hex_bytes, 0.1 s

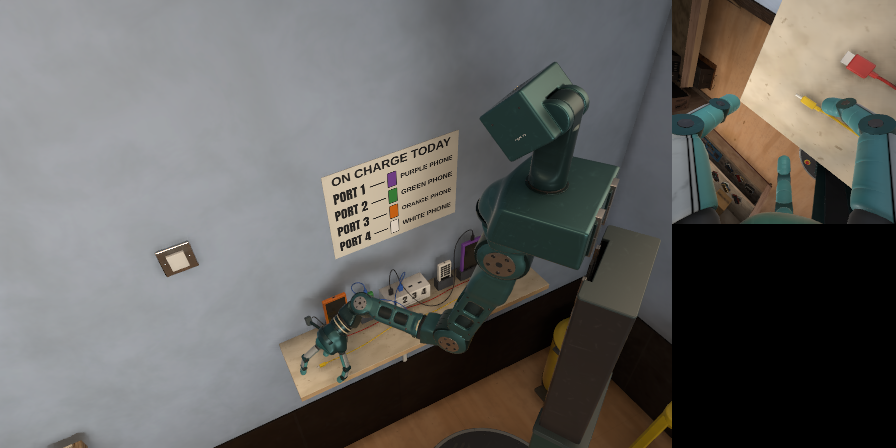R -191 1241 807, -34 93 -18, 85 38 37, 104, tips 0 -65 153, 50 29 152, -51 29 152. Base. Camera 1285, -8 65 76, 99 12 0

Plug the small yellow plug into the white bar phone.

8428228068188007E66C380081F7FF7C87E77FF82D7E67FF800800800
